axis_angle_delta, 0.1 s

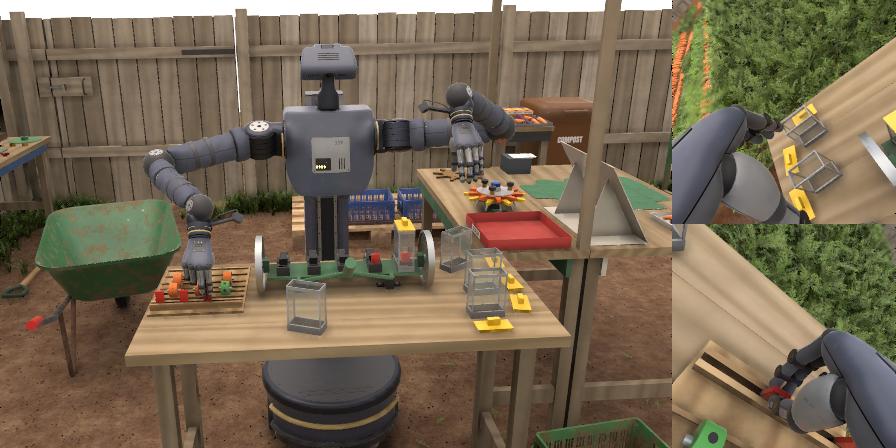R 560 -373 49, 0 0 -100, 100 -1 0, 3, tips 15 38 124, 23 56 125, 6 55 125, -10 40 64, -21 40 58. L 466 321 315, 0 0 -100, -100 4 0, 96, tips 15 12 123, 21 -106 124, 4 -106 125, -13 -107 122, -28 -104 102. Base. Camera 2091 -179 750, -94 9 -33, 10 99 -1

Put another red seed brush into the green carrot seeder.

right position: 0.0 0.0 0.0; rotation: 0.04 -0.45 -0.89 0.2; gripper: 0.0; thumb: 0.1 1.2 -0.4; index: -0.1 -0.6 -0.3; middle: 0.0 -0.6 -0.3; ring: 0.0 0.0 -0.3; little: 0.1 0.0 -0.2
left position: 0.0 0.0 0.0
base: 0.0 0.0 0.0
